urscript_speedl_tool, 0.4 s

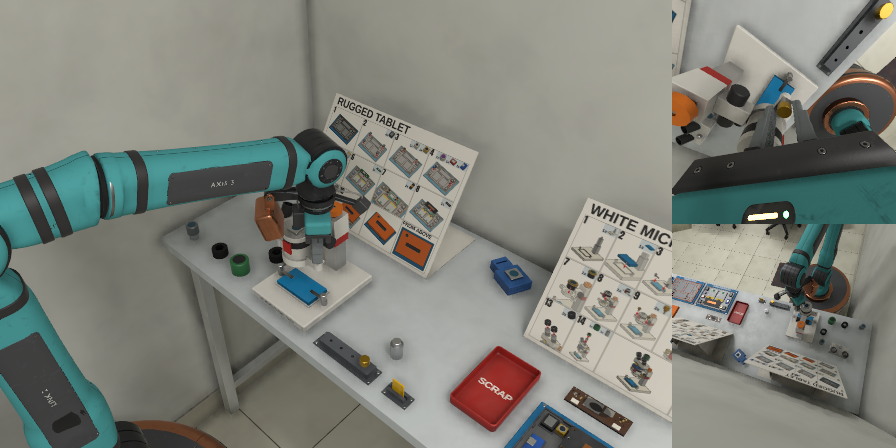R -62 775 892, -5 100 5, 7 5 -100, 25. Base. Camera 934, -2 62 78, 100 3 0

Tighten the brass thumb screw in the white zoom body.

speedl(in_tool([0.000, 0.001, 0.001, 0.00, 0.00, -0.01]), a=5)
rq_move(205)
set_base([0.000, 0.000, 0.000])
